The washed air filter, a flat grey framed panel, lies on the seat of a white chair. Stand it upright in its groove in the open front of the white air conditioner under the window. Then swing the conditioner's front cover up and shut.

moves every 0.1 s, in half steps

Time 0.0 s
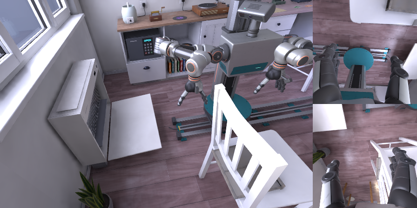C542 R537658425500600500599500515126t500425645i523574647m500574647r477574647e500607502 L651658442500600500401500485126t500576645i523426647m500426647r477426647e733612447

Lt500499500i500501500m500501500r500501500
L494488506t500494500i500506500m500506500r500506500
L486470514t500488500i500512500m500512500r500512500
L480458520t500488500i500512500m500512500r500512500
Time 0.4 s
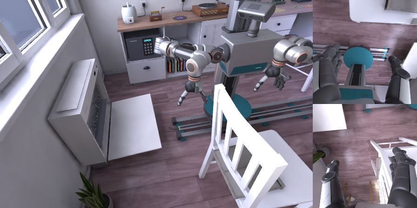C542 R537658425500600500599500515126t500425645i523574647m500574647r477574647e500607502 L649654444500600500401500485115t500568645i523435647m500435647r477435647e731610448

L478456524t500490500i500511500m500511500r500511500
L484468518t500493500i500511500m500511500r500511500
Lt500494500i500511500m500511500r500511500
L500498500t500494500i500511500m500511500r500511500
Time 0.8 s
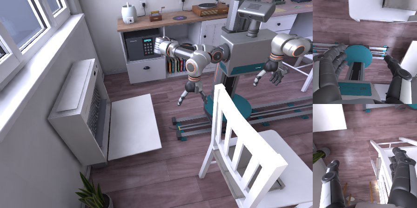C542 R537658425500600500599500515126t500425645i523574647m500574647r477574647e500607502 L646649447500600500401500485094t500559646i523448647m500448647r477448647e728606448

Lt500493500i500511500m500511500r500511500
Lt500492499i500511500m500511500r500511500
Lt500491499i500511500m500511500r500511500
Lt500491500i500512500m500512500r500512500 B500500497
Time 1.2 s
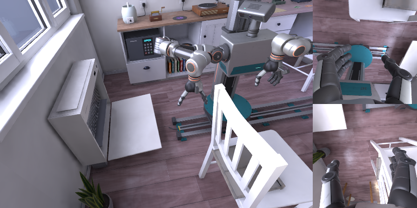C542 R537658425500600500599500515126t500425645i523574647m500574647r477574647e500607502 L646649447500600500401500485073t500551645i523460647m500460647r477460647e728606448

Lt500490500i500511500m500511500r500511500 B500499492
Lt500490500i500505500m500505500r500505500 B500498487
Lt500490500i500504500m500504500r500504500 B500498482
Lt500489500 B500497478
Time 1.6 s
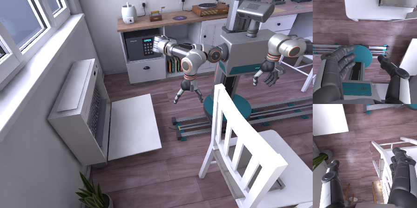C542 R531658430500600500599500511126t500425645i523574647m500574647r477574647e498607508 L641649447500600500401500489055t500541645i523468647m500468647r477468647e724606445

Lt500499500 B500497474
Lt500491499i500507499m500507499r500507499 B500496469
Lt500497500i500501500m500501500r500501500 B501495464
Lt500495500 B501494460
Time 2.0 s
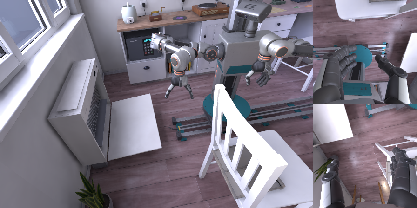C542 R518658442500600500600500501126t500425645i523574647m500574647r477574647e494607522 L629649448500600500400500499045t500534645i523472647m500472647r477472647e712606439

Lt500497500i500498500m500498500r500498500 B500493457
B501493453
B502492449
B503490445
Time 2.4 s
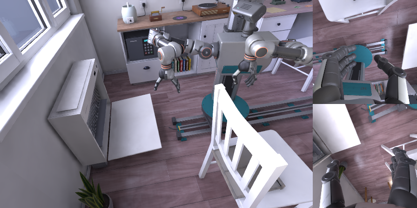C542 R501658462500600500599500486126t500425645i523574647m500574647r477574647e489607544 L612649451500600500401500514044t500532645i523470647m500470647r477470647e693606430

B503489441
B503488438
B505488435
B507487432
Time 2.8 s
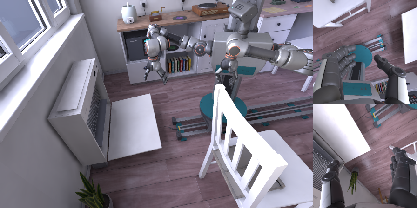C542 R483658491500600500594500467126t500425645i523574647m500574647r477574647e486607573 L589649458500600500406500533044t500532645i523470647m500470647r477470647e665606422

B507485430
B508484427
B511485424
B512484422
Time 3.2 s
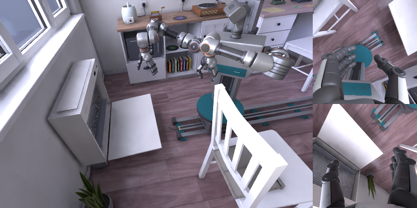C542 R467658526500600500584500446126t500425645i523574647m500574647r477574647e489607605 L563649471500600500416500554044t500532645i523470647m500470647r477470647e630606418

B513483421
B515484419
B517485418
B518486417
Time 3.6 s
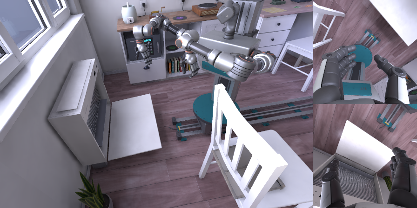C542 R459658566500600500568500427126t500425645i523574647m500574647r477574647e500607636 L538649488500600500432500573044t500532645i523470647m500470647r477470647e590606421

B519486416
B520487415
B522488414
B523490414
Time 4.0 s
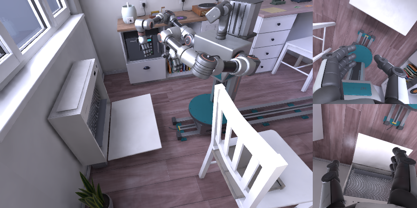C542 R460658606500600500547500411126t500425645i523574647m500574647r477574647e519607663 L516649510500600500453500589044t500532645i523470647m500470647r477470647e549606432

B523491415
B522493416
B523495416
B523496417
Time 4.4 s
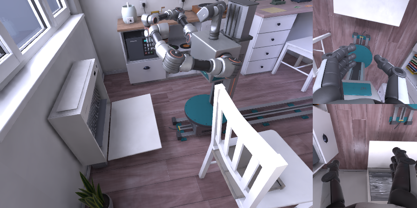C542 R473658641500600500522500402126t500425645i523574647m500574647r477574647e544607682 L502649534500600500478500598044t500532645i523470647m500470647r477470647e513606450

B522498418
B521499419
B520500421
B518502423
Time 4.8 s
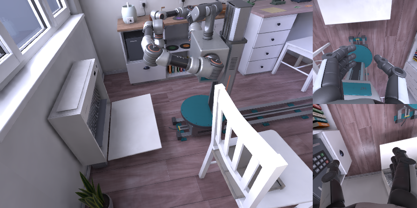C542 R493658668500600500497500400126t500425645i523574647m500574647r477574647e572607690 L495649557500600500503500600044t500532645i523470647m500470647r477470647e485606473

B517503425
B516503428
B515504431
B513505433
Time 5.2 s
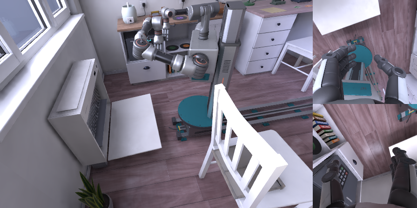C542 R517658684500600500476500403126t500425645i523574647m500574647r477574647e600607689 L495649576500600500524500597044t500532645i523470647m500470647r477470647e467606497

B511504436
B510504439
B509505442
B508505446
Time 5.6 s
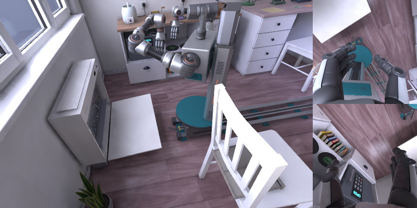C542 R542658693500600500458500409126t500425645i523574647m500574647r477574647e624607682 L500649591500600500542500591044t500532645i523470647m500470647r477470647e457606519

B506504450
B505504454
B505503458
B504503462
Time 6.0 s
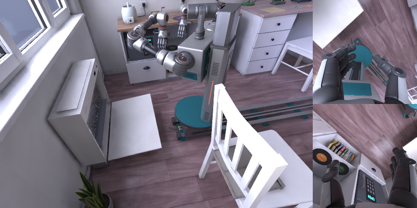C542 R561658697500600500446500416126t500425645i523574647m500574647r477574647e642607674 L506649601500600500554500584044t500532645i523470647m500470647r477470647e453606537

B503503466
B503502471
B502502475
B501502480
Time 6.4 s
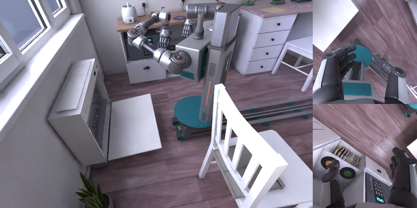C542 R574658697500600500439500421126t500425645i523574647m500574647r477574647e653607667 L510649606500600500561500579044t500532645i523470647m500470647r477470647e452606548

B501501484
B501500489
B500500494
hold
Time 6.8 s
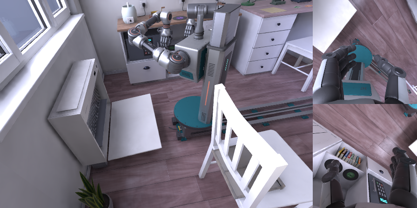C542 R579658697500600500437500423126t500425645i523574647m500574647r477574647e658607664 L512649608500600500563500577044t500532645i523470647m500470647r477470647e452606552

hold
hold
hold
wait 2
R500506500e500506500 L500506500e500506500
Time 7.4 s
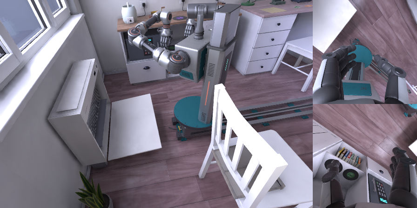C542 R579658697500600500437500423126t500425645i523574647m500574647r477574647e658607664 L512649608500600500563500577044t500532645i523470647m500470647r477470647e452606552

R500520500e500520500 L500520500e500520500
R500536500e500536500 L500536500e500534500
R500548500e500544500 L500546500e500544500
R500554500e500550502 L500552500e498550500
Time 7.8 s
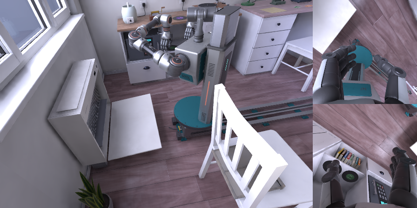C542 R579665697500600500437500423126t500425645i523574647m500574647r477574647e658614664 L512656608500600500563500577044t500532645i523470647m500470647r477470647e452613552

R500550500e500548502 L500550500e498548500
R500542500e500542500 L500544500e500542500
R500538500e500540500 L500540500e500540500
R500530500e500536500 L500532500e502536500
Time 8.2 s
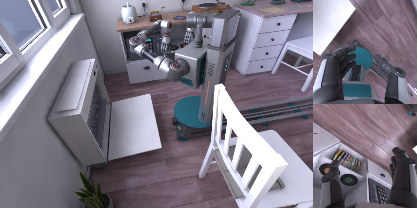C542 R579675697500600500437500423126t500425645i523574647m500574647r477574647e658624664 L512666608500600500563500577044t500532645i523470647m500470647r477470647e452623552

R500516500e498522498 L500516500e502522500
R500504500
hold
hold
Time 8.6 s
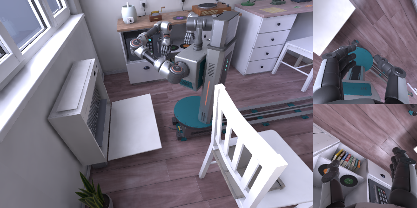C542 R579677697500600500437500423126t500425645i523574647m500574647r477574647e658626664 L512668608500600500563500577044t500532645i523470647m500470647r477470647e452626552

hold
L492510492498496500500
L480520482496492500500
L462534468492484498500
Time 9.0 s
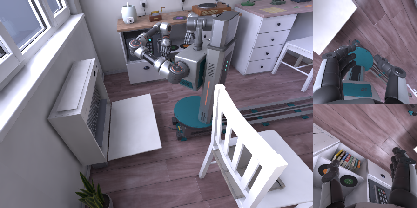C542 R579677697500600500437500423126t500425645i523574647m500574647r477574647e658626664 L510670606500600499561501579044t500532645i523470647m500470647r477470647e451627551

L448548454488478498500
L436562440484472496500
L428572432482468496500
L430574424480468498500
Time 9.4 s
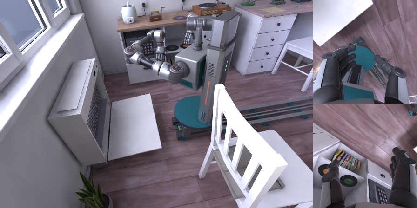C542 R579677697500600500437500423126t500425645i523574647m500574647r477574647e658626664 L496683593504599488543509590044t500532645i523470647m500470647r477470647e439636539

L440574416480470498500
L454572410480474498500
L464572404478476498500
L472572398476478498500
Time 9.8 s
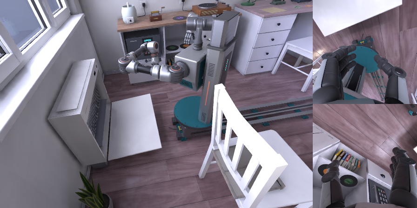C542 R579677697500600500437500423126t500425645i523574647m500574647r477574647e658627664 L485700573510596475524522595044t500532645i523470647m500470647r477470647e430647521

L478570396476478498500
L482568394478480498500e484536418
L486568392478480498500e490534418
L494564390476482498500e494534420
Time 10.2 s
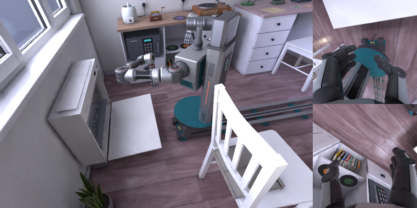C542 R579677697500600500437500423126t500425645i523574647m500574647r477574647e658627664 L481715549516591461509538592044t500532645i523470647m500470647r477470647e426656502

L502558390476484496500
L512552388478486496500
L518548384478486496500
L522548382478486496500
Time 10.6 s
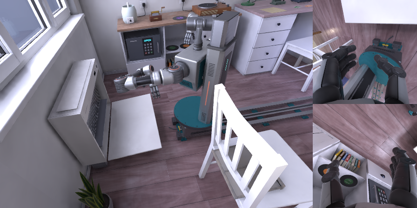C542 R579677697500600500437500423126t500425645i523574647m500574647r477574647e658627664 L483726527523584450501551586044t500532645i523470647m500470647r477470647e427664483

L524546384478488496500
L524544384476488496500
L526544382476488496500
L532538382478488496500e530506420
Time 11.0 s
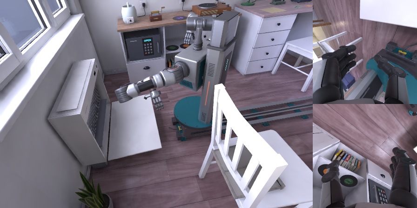C542 R579677697500600500437500423126t500425645i523574647m500574647r477574647e658627664 L489737497532572438494567574044t500532645i523470647m500470647r477470647e432669464

L536530384478490496500e532502424
L542522386476490496500
L548516384476490496500
L552512384478492494500
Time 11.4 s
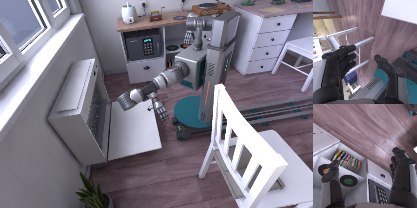C542 R579677697500600500437500423126t500425645i523574647m500574647r477574647e658627664 L498742471540559430490579561044t500532645i523470647m500470647r477470647e440670446

L554510384478492494500
L554508384478490494500
L554508386478490494500
L554504392478492494500
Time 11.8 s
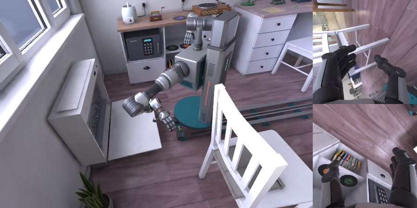C542 R579677697500600500437500423126t500425645i523574647m500574647r477574647e658627664 L510744445548545425490588546044t500532645i523470647m500470647r477470647e451667431

L552498398478494494500
L552490408478494494500
L552484416480492494500
L554478422482492494500
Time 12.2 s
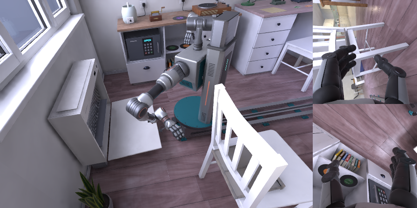C542 R579677697500600500437500423126t500425645i523574647m500574647r477574647e658627664 L522741423554530421492595530044t500532645i523470647m500470647r477470647e458663423

L554474424482494494500
L554472426480494494500
L554470426480494494500e506490494
L554472428482494494500e504494496
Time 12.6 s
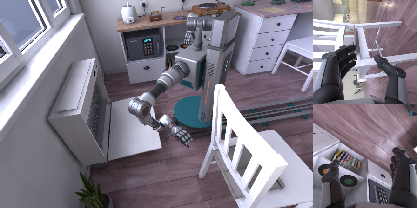C542 R579677697500600500437500423126t500425645i523574647m500574647r477574647e658626664 L534735406559515421495599515044t500532645i523470647m500470647r477470647e462659420

L554474430482492494500
L546476436484492494500
L538480446486494496500
L528486462490498496500
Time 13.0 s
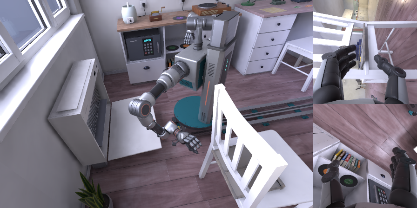C542 R579677697500600500437500423126t500425645i523574647m500574647r477574647e658626664 L545729392564503423499600502044t500532645i523470647m500470647r477470647e462660419

L518492478494498498500
L508496490
hold
hold
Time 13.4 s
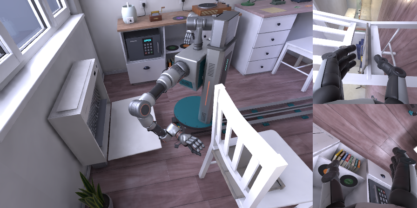C542 R579677697500600500437500423126t500425645i523574647m500574647r477574647e658626664 L547728389564500423500600500044t500532645i523470647m500470647r477470647e462661420

hold
L514504496500496498500t500497500i500503500m500503500r500503500
L530508490502490494500t500495500i500505500m500505500r500505500
L544512482502486492500t500495500i500505500m500505500r500505500e498536508
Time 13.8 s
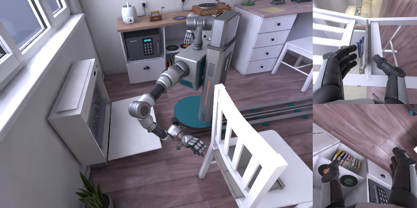C542 R579677697500600500437500423126t500425645i523574647m500574647r477574647e658626664 L552729387568498427503600500039t500530645i523473647m500473647r477473647e461664421

L556512476500482492500t500495500i500505500m500505500r500505500e504540504
L554508476502484494500t500495500i500505500m500505500r500505500
L544506480502490496500t500495500i500505500m500505500r500505500
L536502482t500495500i500505500m500505500r500505500e508520498
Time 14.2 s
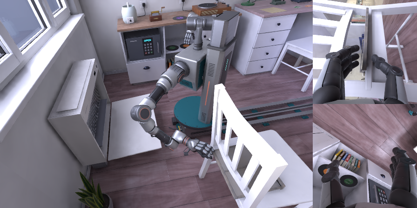C542 R579677697500600500437500423126t500425645i523574647m500574647r477574647e658626664 L563731382574495433508600501028t500524645i523479647m500479647r477479647e462673422

L530498482t500495500i500505500m500505500r500505500e512512494
L522498484t500495500i500505500m500505500r500505500e510506494
L514500490t500495500i500505500m500505500r500505500
Lt500495500i500505500m500505500r500505500
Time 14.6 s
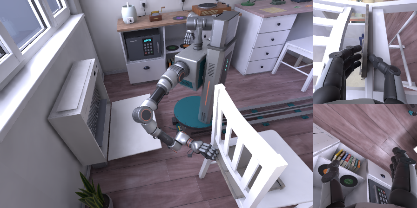C542 R579677697500600500437500423126t500425645i523574647m500574647r477574647e658626664 L567730379574495433507600501017t500519645i523484647m500484647r477484647e464675421

L502500498t500495500i500505500m500505500r500505500
Lt500495500i500505500m500505500r500505500
Lt500495500i500505500m500505500r500505500
Lt500495500i500505500m500500499r500505500
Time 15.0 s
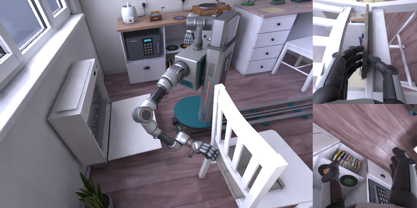C542 R579677697500600500437500423126t500425645i523574647m500574647r477574647e658626664 L567730379574495433507600501009t500515645i523490647m500488647r477490647e464675421

Lt500499500i500505500r500505500
Li500505500r500506500
Lt500489496i500504498m500508498r500505498
L498500500t500479489i500508495m500513496r500509495
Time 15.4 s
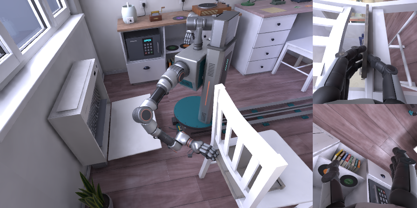C542 R579677697500600500437500423126t500425645i523574647m500574647r477574647e658626664 L567730379574495433507600501008t500513645i523495646m500488646r477492647e464675421

L486502498t500471483i500511493m500517494r500513492
L472502496500500498500t500473484i500509495r500514492
L452504492m500518493r500515493
L434508490500500496500t500476486m500519492
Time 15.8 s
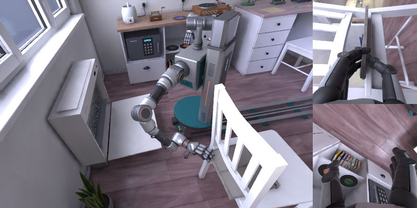C542 R579677697500600500437500423126t500425645i523574647m500574647r477574647e658626664 L559731378574494433509600502006t500510644i523505640m500487647r477492646e463671421

L428508488i500501500
L432508488500500496500t500481490m500515494r500512495
L446506490t500493497m500505498r500504498
L464504494t500501500i500499500m500499500r500499500
